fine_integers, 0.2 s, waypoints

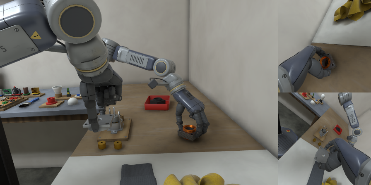R 481 -59 168, 0 0 -100, -27 96 0, 34, tips 16 13 125, 16 79 126, 6 45 63, -10 43 56, -22 42 51. L 666 199 28, -1 0 -100, -88 47 1, 52, tips 15 -15 124, 24 -82 125, 7 -82 125, -9 -40 59, -21 -39 53. Base. Camera 692 -389 326, -31 91 -26, 95 30 -6
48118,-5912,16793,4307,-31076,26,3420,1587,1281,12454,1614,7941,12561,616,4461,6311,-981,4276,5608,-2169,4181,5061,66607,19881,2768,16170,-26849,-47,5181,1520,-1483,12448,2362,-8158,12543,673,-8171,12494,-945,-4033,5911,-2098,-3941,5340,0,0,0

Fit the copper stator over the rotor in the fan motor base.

48086,-5935,16833,4308,-31079,36,1886,1773,4276,11857,1862,4941,11842,616,4418,6315,-998,4259,5592,-2111,4121,5085,66672,19896,6169,16194,-26876,-9,3702,1808,-5015,11443,2180,-6180,12233,624,-6292,12003,-1046,-4137,5665,-2075,-3987,5265,-6,-3,0
